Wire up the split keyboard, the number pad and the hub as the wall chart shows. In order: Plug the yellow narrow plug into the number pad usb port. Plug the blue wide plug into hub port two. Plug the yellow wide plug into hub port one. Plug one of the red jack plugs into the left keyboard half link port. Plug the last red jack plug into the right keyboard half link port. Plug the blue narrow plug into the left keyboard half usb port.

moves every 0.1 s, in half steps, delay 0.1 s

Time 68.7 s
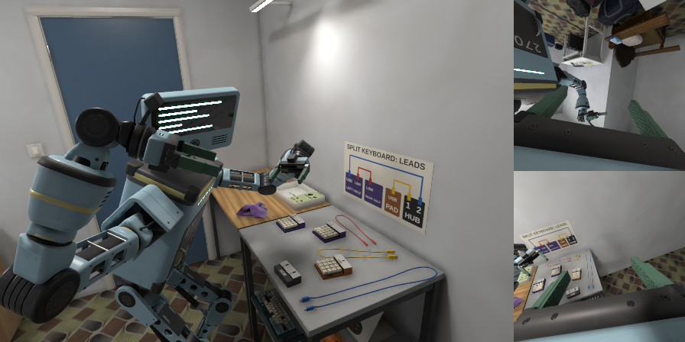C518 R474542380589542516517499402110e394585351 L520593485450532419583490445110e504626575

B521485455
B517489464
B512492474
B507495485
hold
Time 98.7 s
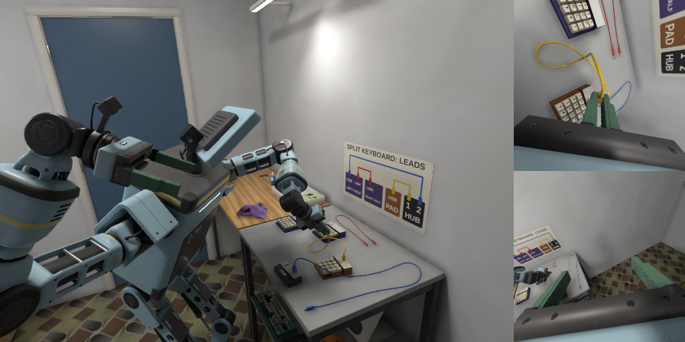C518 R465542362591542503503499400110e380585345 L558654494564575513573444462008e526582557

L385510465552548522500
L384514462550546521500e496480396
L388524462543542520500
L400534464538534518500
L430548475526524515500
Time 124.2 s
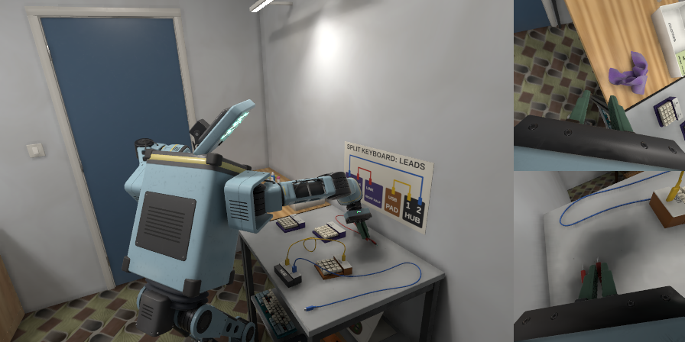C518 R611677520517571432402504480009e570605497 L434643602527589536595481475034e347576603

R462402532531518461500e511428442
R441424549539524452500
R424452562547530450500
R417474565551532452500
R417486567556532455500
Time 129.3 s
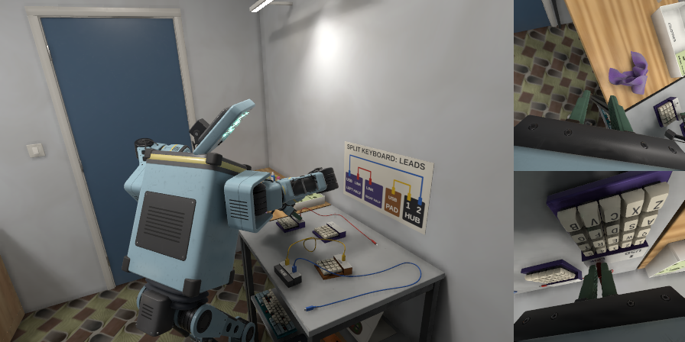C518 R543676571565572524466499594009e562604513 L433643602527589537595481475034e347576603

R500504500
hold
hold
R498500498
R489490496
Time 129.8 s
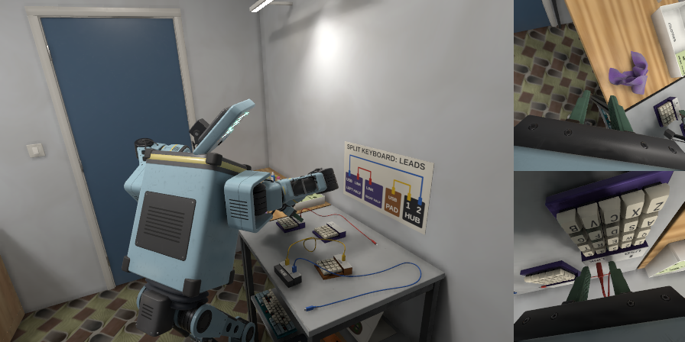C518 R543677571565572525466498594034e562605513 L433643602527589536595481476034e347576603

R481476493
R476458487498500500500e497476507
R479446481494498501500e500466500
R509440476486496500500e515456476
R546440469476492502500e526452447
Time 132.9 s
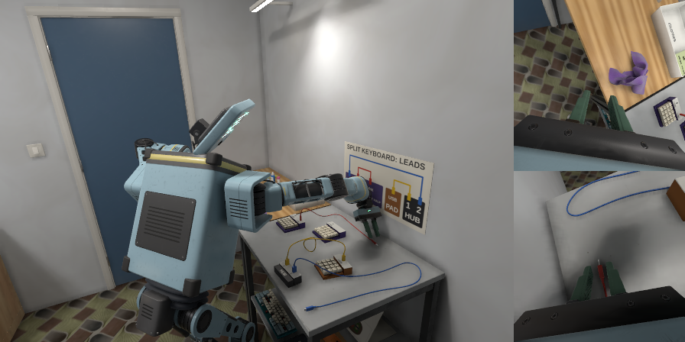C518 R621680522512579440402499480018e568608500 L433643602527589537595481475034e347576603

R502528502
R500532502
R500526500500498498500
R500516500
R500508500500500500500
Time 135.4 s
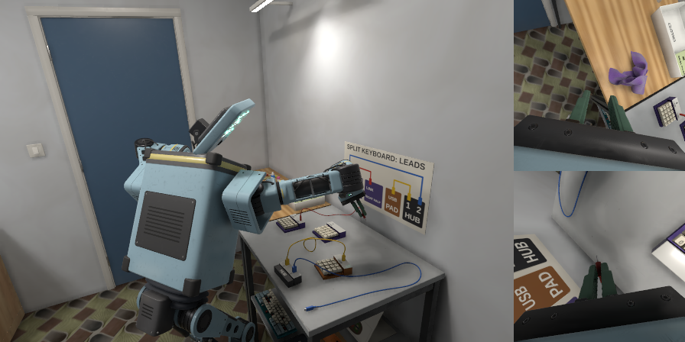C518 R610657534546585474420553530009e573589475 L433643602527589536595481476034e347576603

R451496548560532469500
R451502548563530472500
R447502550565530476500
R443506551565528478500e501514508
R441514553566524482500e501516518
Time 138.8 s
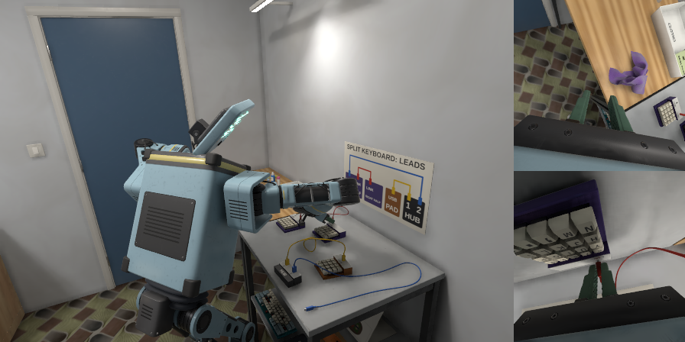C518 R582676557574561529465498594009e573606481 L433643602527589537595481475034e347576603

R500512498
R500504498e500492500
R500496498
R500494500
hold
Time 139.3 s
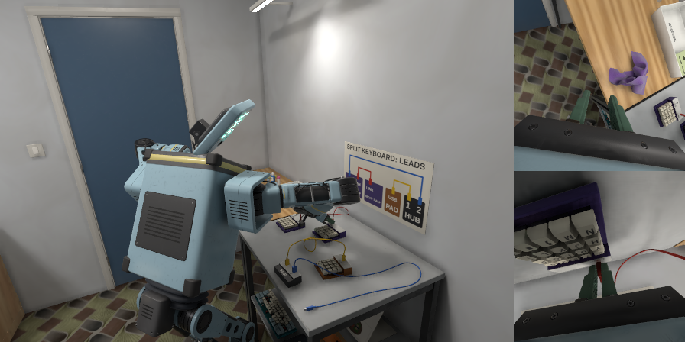C518 R582676557573562529464498593009e573604481 L433643602527589536595481476034e347576603

R500494500
hold
hold
R500500500
R500502500500500498525
R498502500
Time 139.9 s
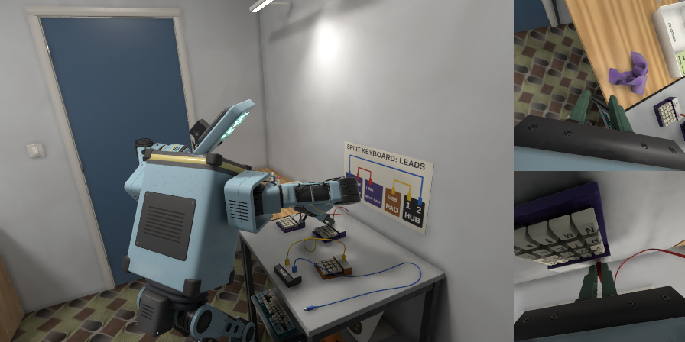C518 R582676557572563529465498593009e573604480 L433643602527589537595481475034e347576603

R498500500500500500500
hold
R500500498
R489492496
R478480489
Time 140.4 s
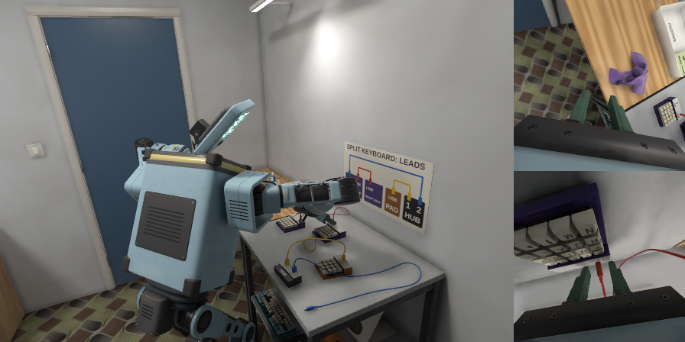C518 R582676557572563529465498593034e573604481 L433643602527589536595481476034e347576603

R465462483
R460446474498500502500
R466430465498500510500e503470455
R481422454495500519500e502462431
R494422436493502531500e498470393
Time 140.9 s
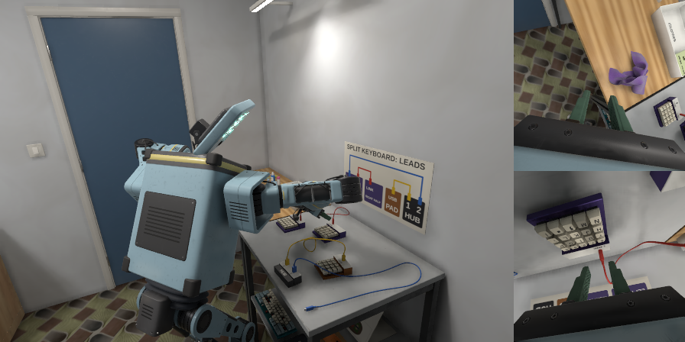C518 R573662550569566528464497593034e574598470 L433643602527589536595481475034e347576603

R501430415488502542500e488484366 Le502500500
R504452394487500550500
R502474380486500555500
R495490373486500553500
R484496369485502551500
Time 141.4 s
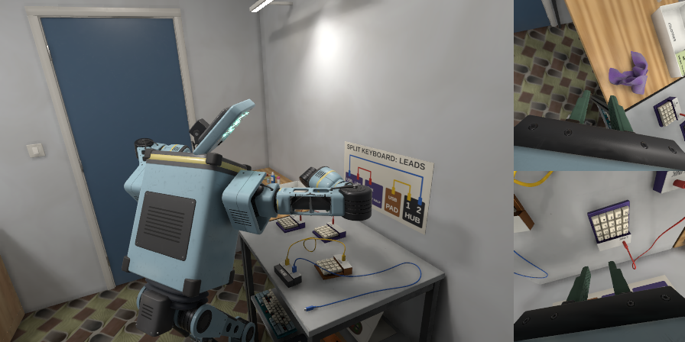C518 R574648524537591519467493594034e566601433 L433643602527589536595481475034e347576603

R472500371487502546500e436554396
R462502370486502545500
R453504374486500543500
R447504375486500543500e426520424
R437502376486502541500e422488427
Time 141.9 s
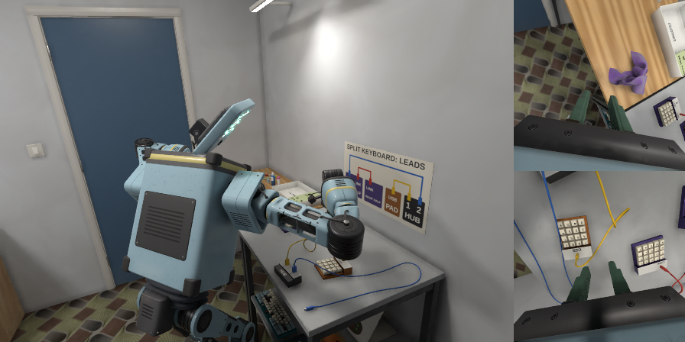C518 R565649490498600508470492595034e547612410 L433643602527589536595481475034e347576603

R431502379484502541500e418456427 Le502502500
R426504384484502541500e415430434
R424506386484502539500e413410444
R422510386484500539500e417394462
R425514390486500539500e426402477
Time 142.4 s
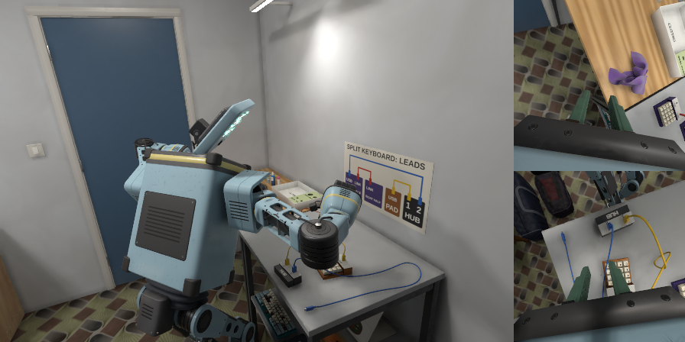C518 R546651459463593495474495596034e524594394 L433643602527589536595481476034e347576603

R434528395487502536500e446416492
R443546403487502534500e476444504
R458570425486500530500e516484510
R476588451488500526500e546518513
R488588475491500518500e557532518
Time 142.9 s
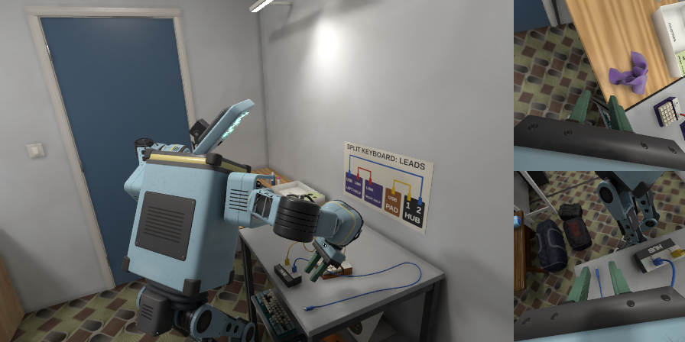C518 R531661435438577486476498597034e518582393 L433643602527589536595481475034e347576603

R495574491496500511500e551532519
R498552498e537524515
R500534500e519514507
hold
R500504500
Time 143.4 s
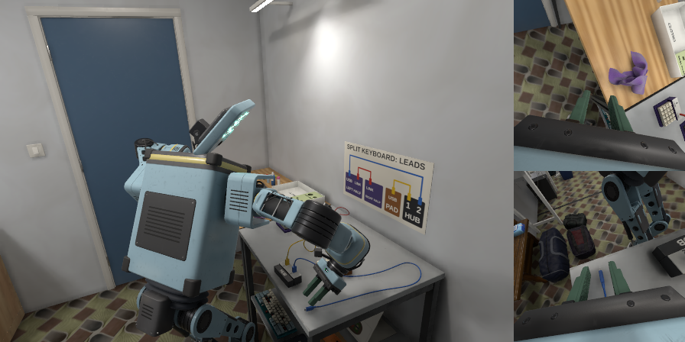C518 R530679432430570483476499597034e530588397 L433643602527589537595481475034e347576603

hold
hold
R506512499500498500482
R510524499
R508532501
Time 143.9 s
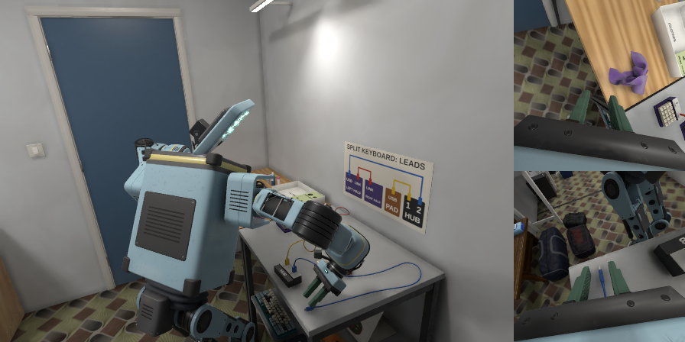C518 R530681432431570483475499597018e532590398 L433643602527589536595481475034e347576603

R502532500
R500526500
R500516500
hold
R500504500500500498484
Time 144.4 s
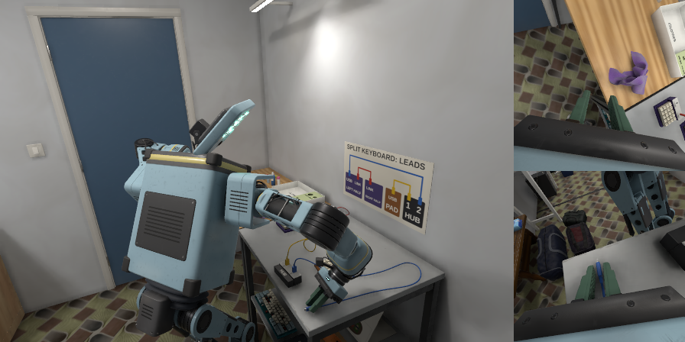C518 R531687432431570483475499597016e535592400 L433643602527589536595481475034e347576603

hold
hold
hold
hold
hold
R499486496e487498492
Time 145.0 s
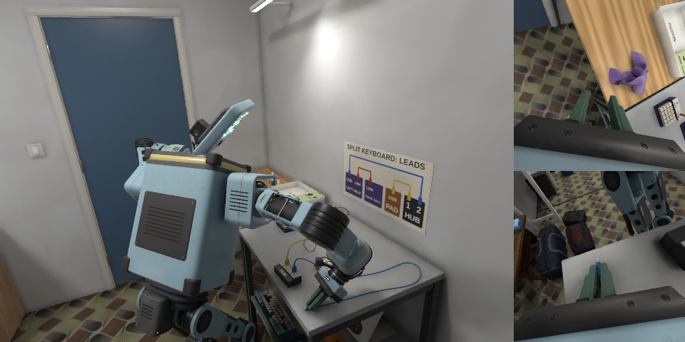C518 R531687432431570483475499597006e535592400 L433643602527589536595481476034e347576603

R501464496e476488487
R502432500502500498500e456472478
R501406506503500493500e442462476
R505392518504500487500e436458477
R513390532506498483500e443464482
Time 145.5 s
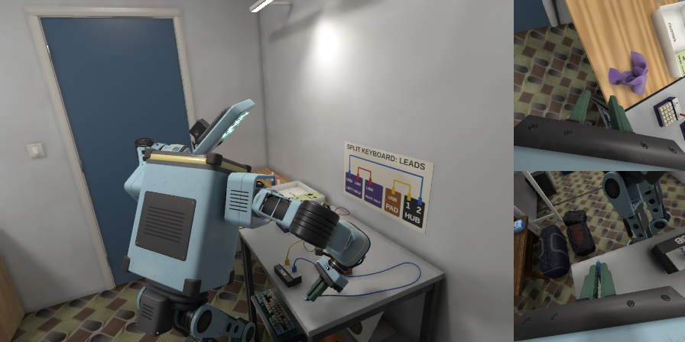C518 R531674432433573484475499597006e526586396 L433643602527589537595481475034e347576603

R523404559507498481500e473482492
R535424584509500476500e507498503
R545450600511500476500e543510516
R553468611510500474500e569518526
R554480619510498474500e585522538
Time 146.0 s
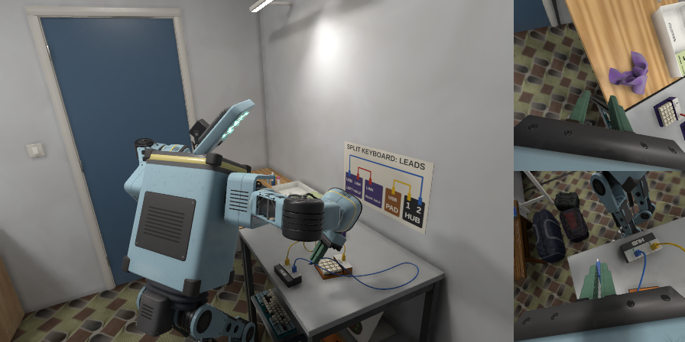C518 R540650452451587489474497596006e527584397 L433643602527589537595481476034e347576603

R553486622512498472500e588526549
R547492622512500472500e588528558
R541494625512500472500e589530569
R531498627510498472500e589530578
R524500630510498472500e586534590
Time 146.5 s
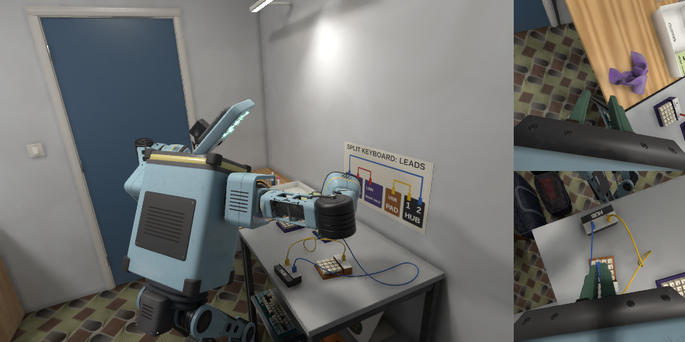C518 R552647485475597497472495596006e551591413 L433643602527589537595481476034e347576603

R511502630510500472500e582542601
R504500631512500470500
R491500629511498468500
R481502626511498468500
R470502624511498466500
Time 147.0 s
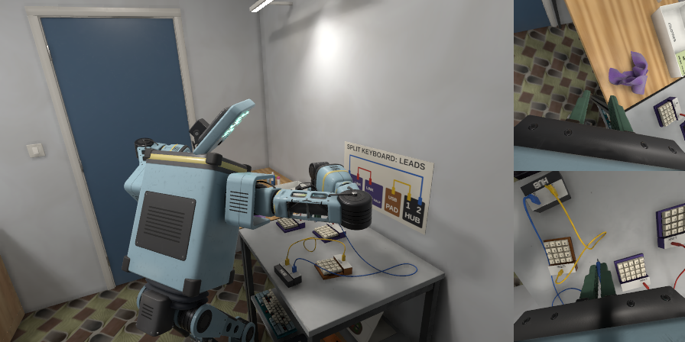C518 R553647516498600505470495595006e567600437 L433643602527589537595481476034e347576603

R462504621512498462500
R453506616514498457500
R449506615514498455500e494524673
R457508618514498455500e480490665
R471510620512498456500e468458650
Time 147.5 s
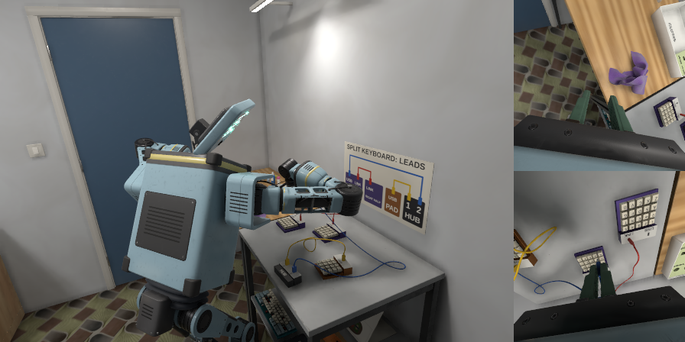C518 R542648548532593516467496594006e573609480 L433643602527589537595481476034e347576603

R488518621510498462500e455450632
R497528618509498468500e452474610
R503548601506498475500e454510586
R504564578505498479500e459532565
R503570548504498485500e471536539
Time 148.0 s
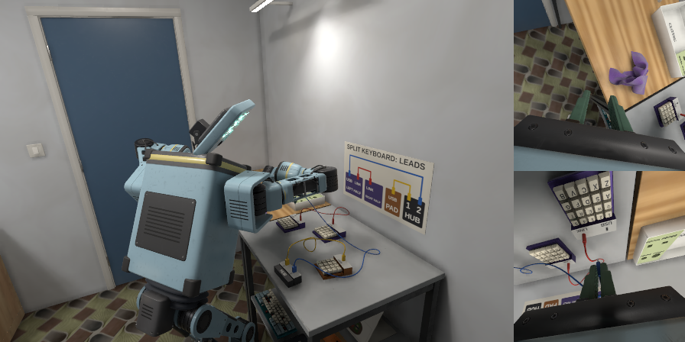C518 R538655579560576523465499594006e562603513 L433643602527589536595481476034e347576603

R503568520503498491500e483536519
R503552504e493526505
R502534500
R502516498
hold
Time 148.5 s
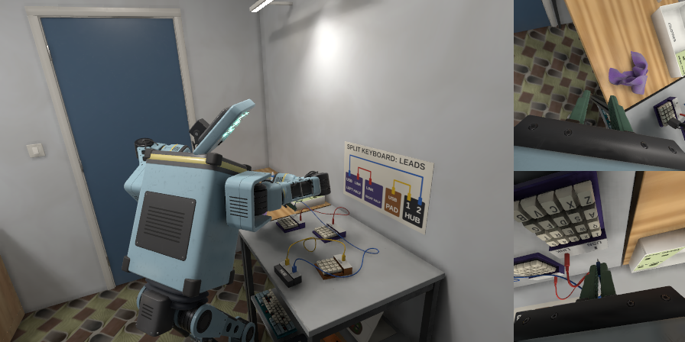C518 R539670585566571526464499593006e557611519 L433643602527589537595481475034e347576603

hold
hold
R500508500
R500516500
R500518500
R500518502
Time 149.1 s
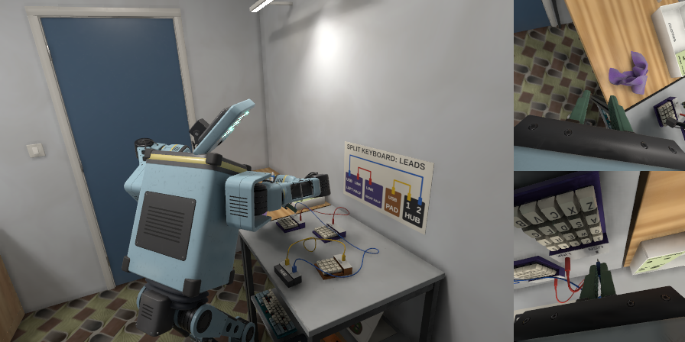C518 R539672585565571525464500593006e557613519 L433643602527589536595481475034e347576603

R500516502
R500514500
R498514500
R498514498
R498518498
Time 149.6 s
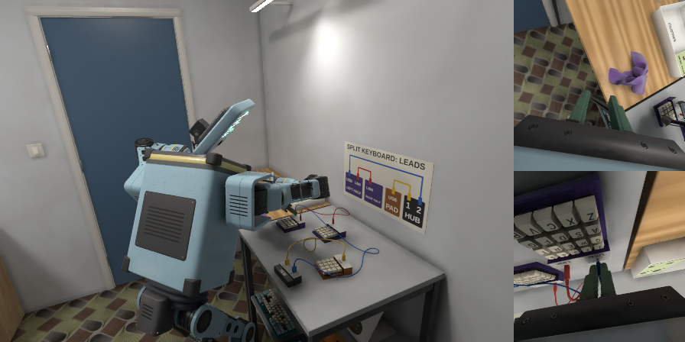C518 R539675585566571526464499593006e556614519 L433643602527589537595481475034e347576603

R500520500
hold
hold
hold
R500510500498500502500
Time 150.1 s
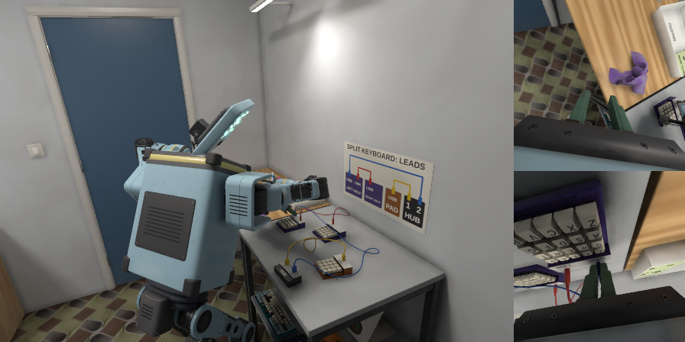C518 R538676585566570526464500593006e556615520 L433643602527589537595481475034e347576603

hold
R500514500
R500520500
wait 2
R502516500
R502510500
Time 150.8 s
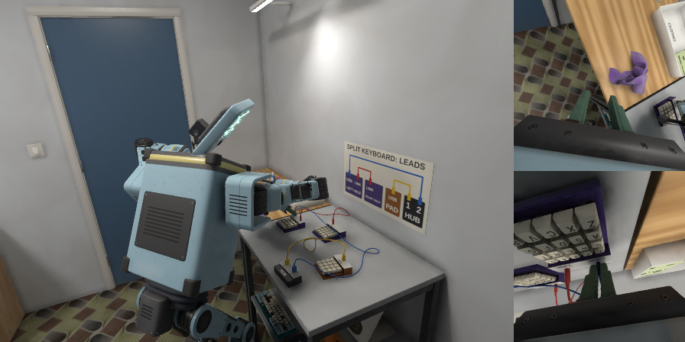C518 R538676585567570526465500594006e556616520 L433643602527589537595481475034e347576603

R502504500
R500496500e504490499
R500494500
hold
hold
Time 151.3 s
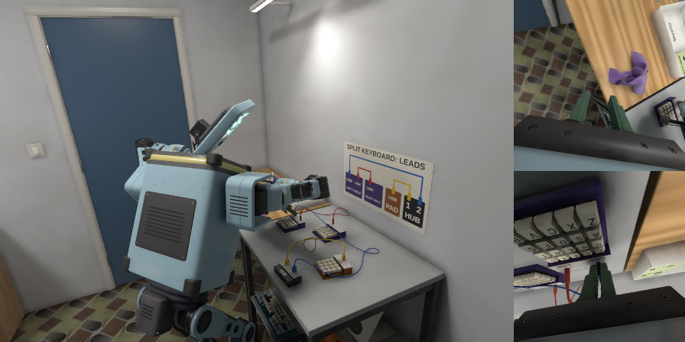C518 R539676585565572525464500593006e556615520 L433643602527589536595481475034e347576603

hold
hold
R500502500
R500504500500500500528
hold
hold
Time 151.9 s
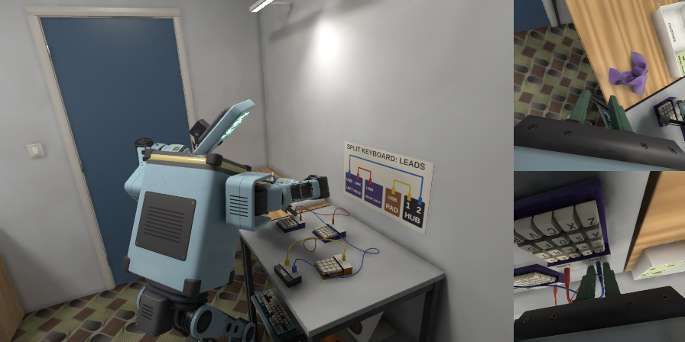C518 R539676585565571525464500593022e556615520 L433643602527589537595481476034e347576603

hold
hold
R491492497
R481480493
R470462486
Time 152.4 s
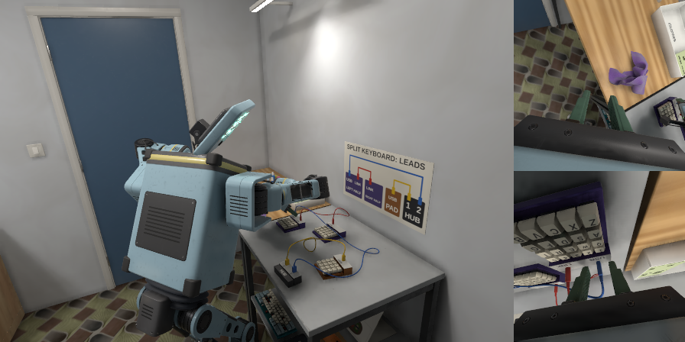C518 R537675585565572525464500593034e556615520 L433643602527589536595481475034e347576603

R463450481e496474511
R468440476497502505500e501450508
R477436469493506509500e505430503
R477430453488510516500e507412495
R472424437483514523500e506402487
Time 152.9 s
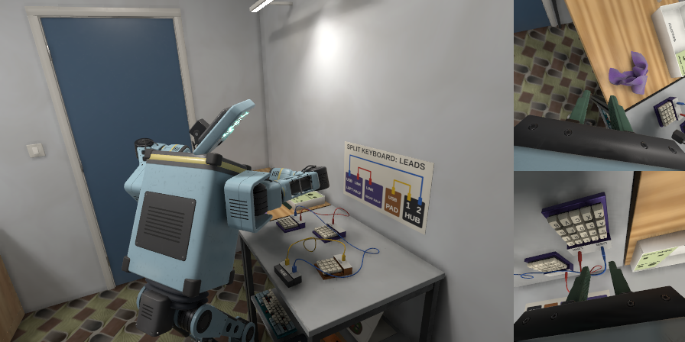C518 R529661578562575521466501594034e556605521 L433643602527589536595481476034e347576603

R467424426480518527500e507396477
R462430423478518530500e502398471 Le498502500
R465438428482516525500e501416467
R471450440485512518500e500438472
R480466459490508512500e497456480
